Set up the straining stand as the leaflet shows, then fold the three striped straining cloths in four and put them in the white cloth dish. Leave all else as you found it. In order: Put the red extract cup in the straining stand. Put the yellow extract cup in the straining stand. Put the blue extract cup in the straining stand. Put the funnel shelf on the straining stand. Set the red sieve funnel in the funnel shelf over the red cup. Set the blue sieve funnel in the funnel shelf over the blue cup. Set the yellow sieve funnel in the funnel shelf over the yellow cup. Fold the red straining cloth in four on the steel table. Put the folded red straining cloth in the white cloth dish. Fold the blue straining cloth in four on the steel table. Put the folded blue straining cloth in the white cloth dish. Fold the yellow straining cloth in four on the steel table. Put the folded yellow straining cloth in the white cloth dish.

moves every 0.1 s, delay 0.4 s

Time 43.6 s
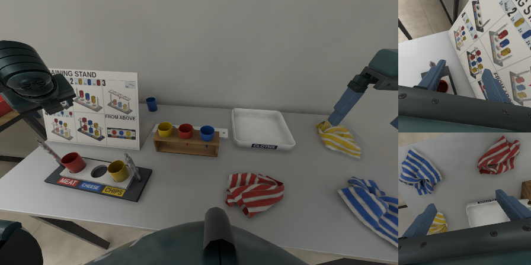C543 R585550309500600501400499509110e620494242 L397564342446571546565500576068e373531264 E506543

B501496493
B502490481
B503483468
B505477458
B506473449
B506469442
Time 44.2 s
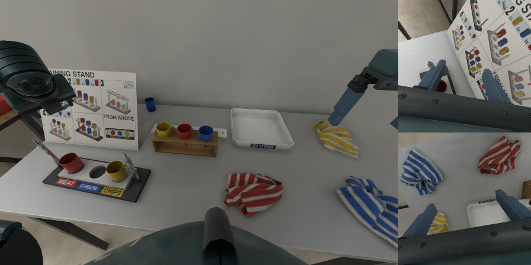C543 R585549309500600501400500510110e620494243 L397564342446571546565500576068e372531263 E506543

B506467437
B506466436
B505467439
B505470443
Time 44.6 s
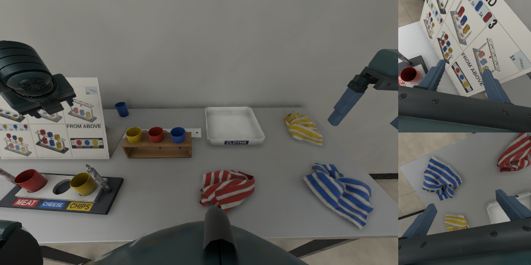C543 R585550309500600501400500510110e618494245 L397564342446571546565500576068e370531261 E506543

B505474450
B504480461
B503485472
B502492484
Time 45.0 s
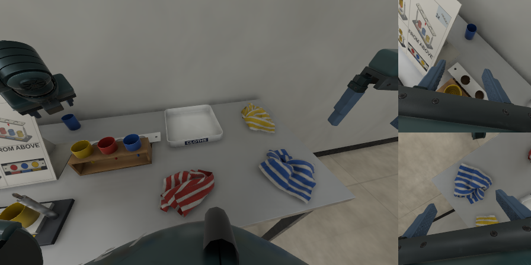C543 R585550309499600501400499509110e618494245 L397564342446571546565500576068e370531261 E506543

hold
hold
hold
hold
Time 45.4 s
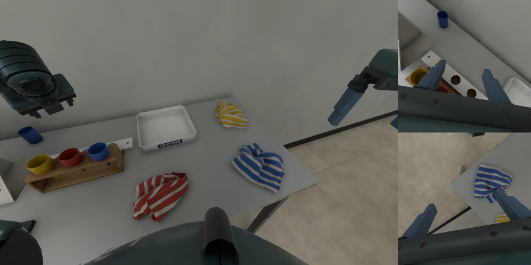C543 R585550309499600501400499509110e619494243 L397563342446570546565500576068e372531264 E506543

hold
L495503502500499500500
L490507505500498501500
L485511508501496501500
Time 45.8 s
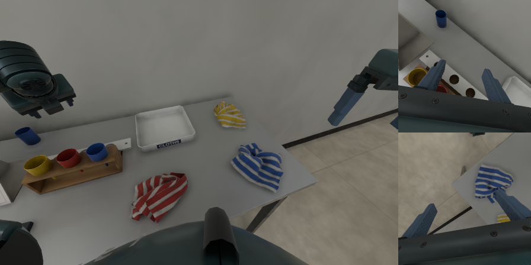C543 R585550309500600501400499509110e620494242 L397564342446571546565500576068e373531264 E506543

L480514511501495501500
L475517513501495502500
L473519515501494502500
L472519515502493502500
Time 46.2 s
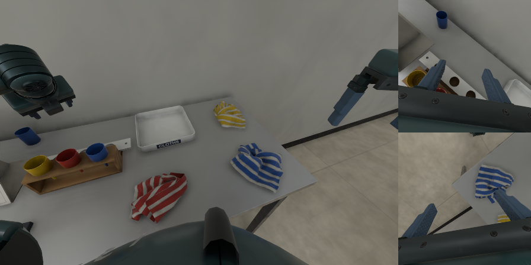C543 R585550309500600501400499509110e620494242 L394566343445570545563500577068e372532264 E506543

L472519515502494502500
L471520515502494502500
L471519514502494502500
L470518512501495502500
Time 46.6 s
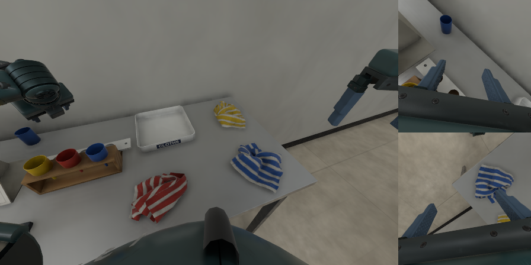C543 R585550309500600501400499509110e620494242 L383573349439568541556500583068e373533265 E506543

L469516509501496502500
L467516506501496502500
L466515505501497502500
L465515505501497502500
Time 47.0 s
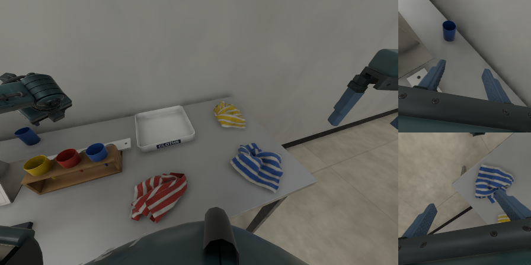C543 R585550309500600501400499509110e620494242 L370582356433565537548500588068e374534268 E506543

L466514504501497502500
L469513504501497502500
L472512504501498502500
L476510503501498502500
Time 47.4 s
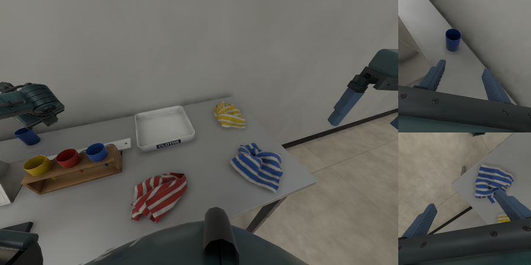C543 R585550309500600501400499509110e620494242 L354589358429562533543500590068e374536270 E506543

L480508502501498501500
L486506501
L490504501500499501500
L495502501
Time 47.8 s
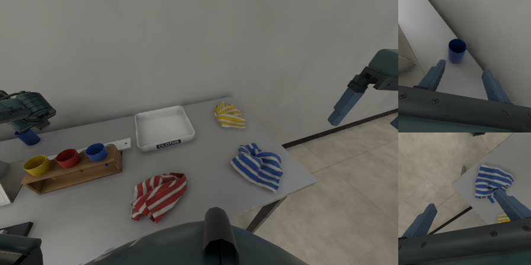C543 R585550309500600501400499509110e620494242 L341595360426560531539500592068e375538272 E506543

L499501501500500500500
hold
hold
hold
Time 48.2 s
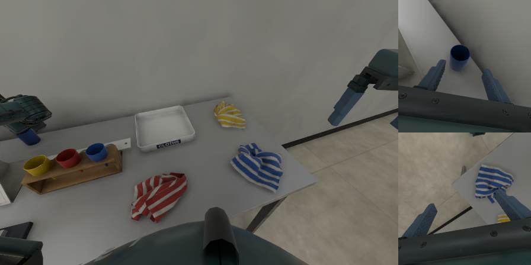C543 R585550309500600501400499509110e620494242 L335597361425559530537500593068e376539274 E506543

hold
L497502500
L493505501
L489509503
L486512504
L483514504
L481515505
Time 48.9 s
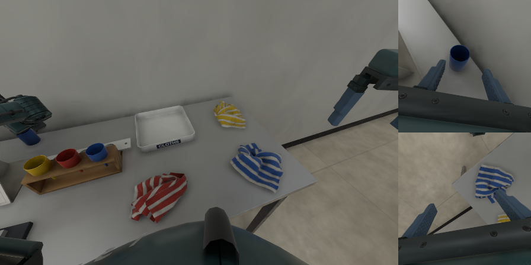C543 R585550309500600501400499509110e620494242 L334598361425559530537500593068e376539274 E506543

L481514505
L483513504500500500497
L486512503
L489509503
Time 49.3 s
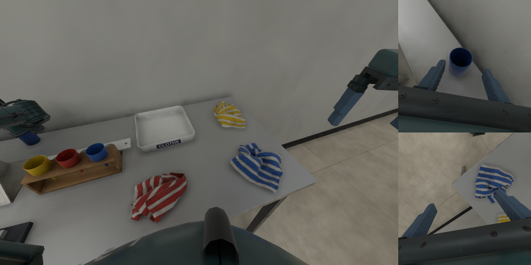C543 R585550309500600501400499509110e620494242 L328603362425559530537500593068e377541277 E506543

L492506503
L494505501
L497503500
hold
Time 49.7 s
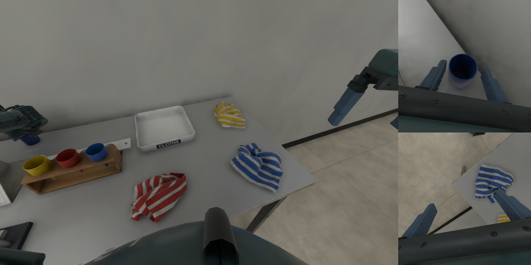C543 R585550309500600501400499509110e620494242 L320609364425559530537500593065e381544283 E506543

hold
L500499501501500500497
hold
L500500500500500500497
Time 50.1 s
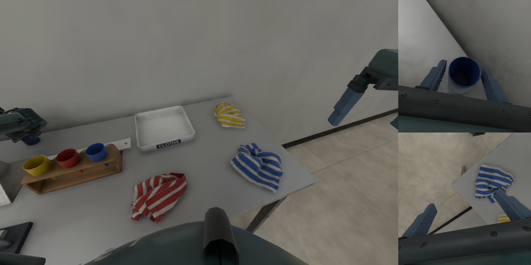C543 R585550309500600501400499509110e620494242 L318611365425559530537500593065e382546285 E506543

hold
L500500500500500500497
hold
L500500500500500500497
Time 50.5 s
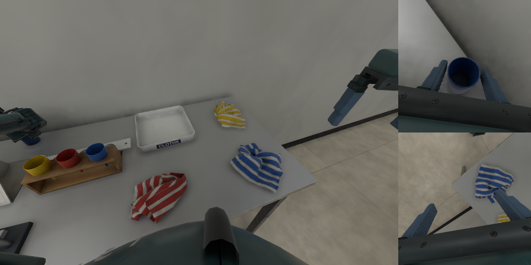C543 R585550309500600501400499509110e620494242 L318611365425559530537500593060e382546285 E506543

hold
L500500500500500500497
hold
L500500500500500500497
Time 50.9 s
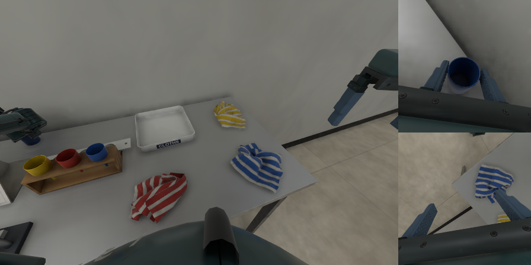C543 R585550309500600501400499509110e620494242 L318611365425559530537500593054e382546285 E506543

hold
L500500500500500500497
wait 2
L503495499
L507490497
L513485496
L518481496
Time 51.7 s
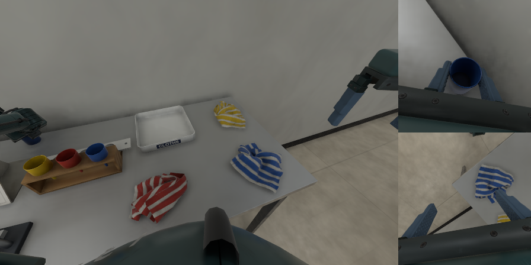C543 R585550309500600501400499509110e620494242 L318611365425559530537500593049e382546285 E506543

L525478495
L531476493
L535476493499501500500
L536478494499503500500
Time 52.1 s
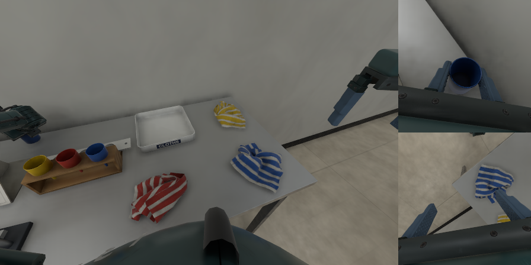C543 R585550309500600501400499509110e620494242 L321607364425559530537500593049e380543281 E506543

L538479495500505500500
L539480495500507500500
L539480496500508500500
L539481496500508500500
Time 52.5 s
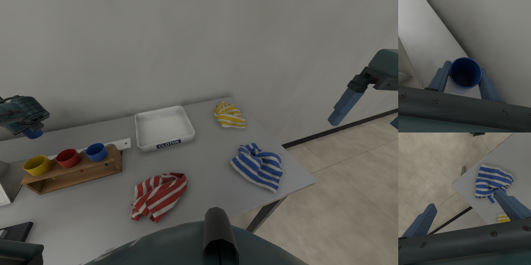C543 R585550309500600501400499509110e620494242 L334597361425559531538500593049e376539274 E506543

L539481496500508500500
L538481497499508500500
L536484497499510500500
L532487497500513500500
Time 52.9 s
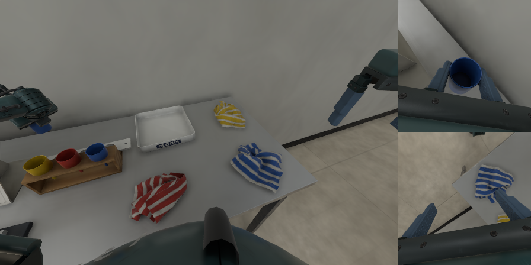C543 R585550309500600501400499509110e620494242 L351587359428558538547500588049e373539267 E506543

L529488498500515500500
L527489498500516500500
L527490498500516500500
L526490498500516500500
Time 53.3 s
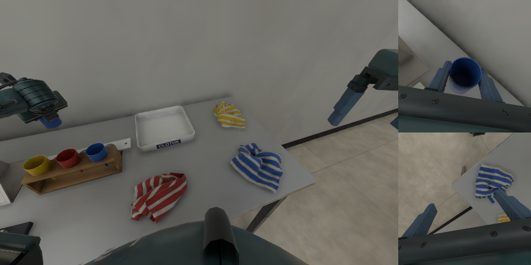C543 R585550309500600501400499509110e620494242 L368579358434559547558500581049e372538264 E506543

L527489498500517500500
L527490498500517500500
L527490497500516500500
L527490497500516500500
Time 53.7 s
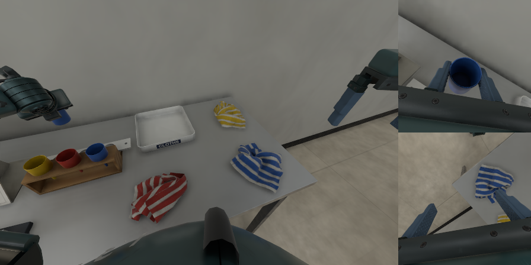C543 R585550309500600501400499509110e620494242 L381574356447559562576500565049e370539259 E506543

L527490497500516500500
L527490497500517500500
L527489497500517500500
L526490497500515500500
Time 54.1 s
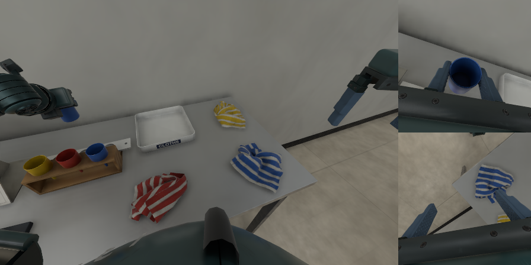C543 R585550309500600501400499509110e620494242 L393569355465559573590500544049e369540254 E506543

L524491497500514500500
L521492497500513500500
L517494497500510499500
L514495498500508499500
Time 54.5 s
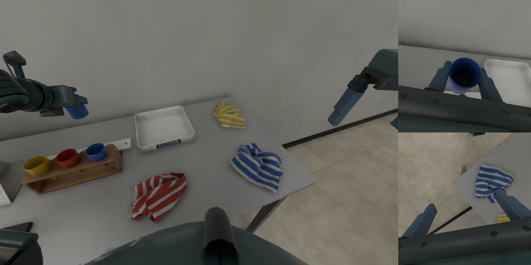C543 R585550309500600501400499509110e620494242 L405565354484559579598501519049e369541251 E506543

L510496499500506500500
L508497499500505500500
hold
hold
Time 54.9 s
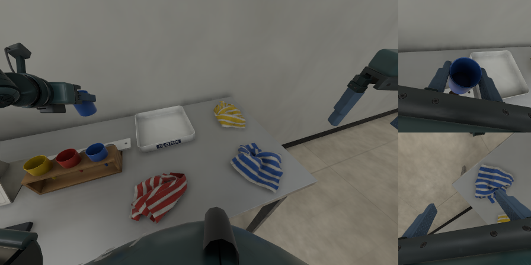C543 R585550309500600501400499509110e620494242 L414561353499558581600500501049e369541250 E506543

hold
hold
hold
hold
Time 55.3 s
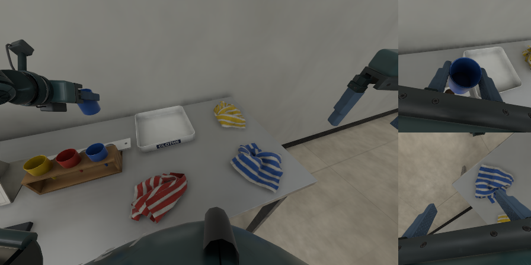C543 R585550309500600501400499509110e620494242 L418560352505559581600500493049e369541250 E506543

L499501500
hold
L500500500
hold
B499501501
B495504508
B488509522
L498500499500500500500 B480515538
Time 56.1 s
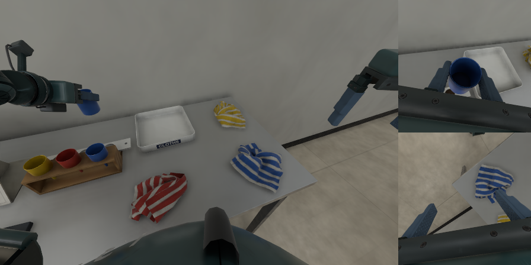C543 R585550309500600501400499509110e620494242 L418560352505559581600500494049e369541250 E506543

B472521551
B466525560
B462528567
B461528570
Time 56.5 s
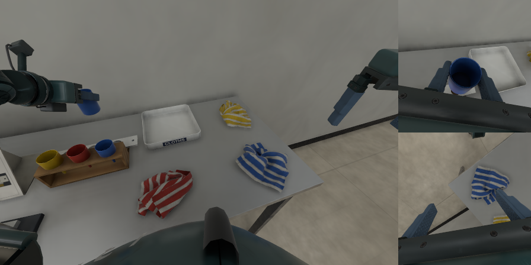C543 R585550309499600501400499509110e621494241 L418560352505559581600500494049e370541253 E506543

B463527567
B466525561
B470522554
B477517542
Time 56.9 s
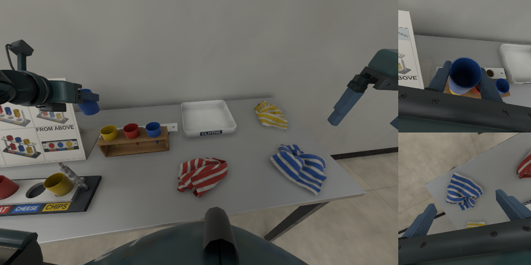C543 R585550309500600501400499509110e623494241 L417560352505559581600500494049e372541255 E506543

B485511528
B493504512
hold
hold
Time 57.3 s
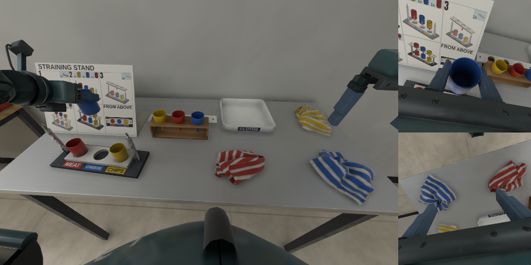C543 R585549309500600501400500510110e622493242 L418560352506559581600500493049e371541254 E506543

hold
hold
hold
hold
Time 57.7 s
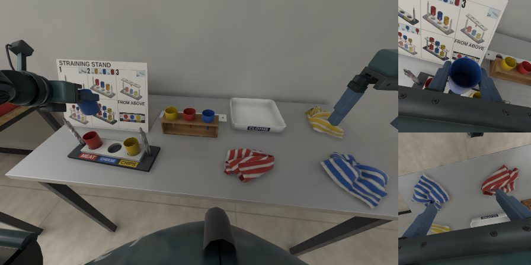C543 R585550309500600501400500510110e620493242 L418560352505559581600500493049e369541250 E506543

L500505500
L500512500
L500520499
L500525499500501500500
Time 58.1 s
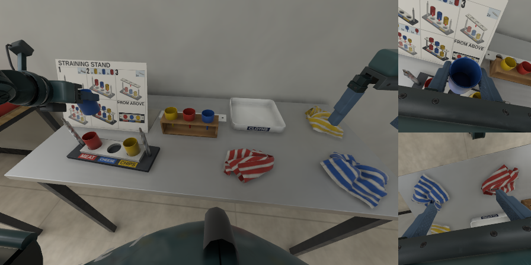C543 R585550309500600501400499509110e620494242 L418560352505559581600500494049e369541250 E506543

L500531500
L500534500500501500500
L500533499
L500530499
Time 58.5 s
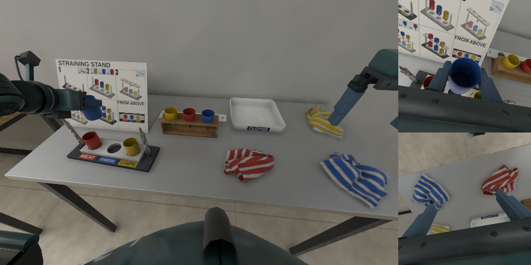C543 R585550309500600501400499509110e620494242 L418567352505559581600500493049e369542249 E506543

L500525500500501500500
L500521500
L500516499
L500511499
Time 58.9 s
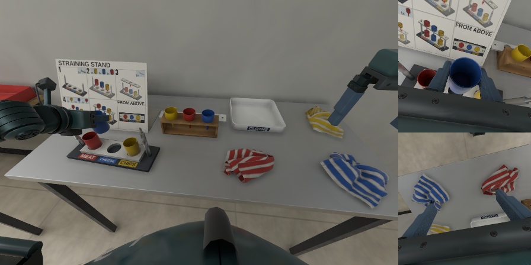C543 R585550309500600501400499509110e620494242 L418581352506559581600500492049e369542248 E506543

L500505500
hold
L500500500
hold
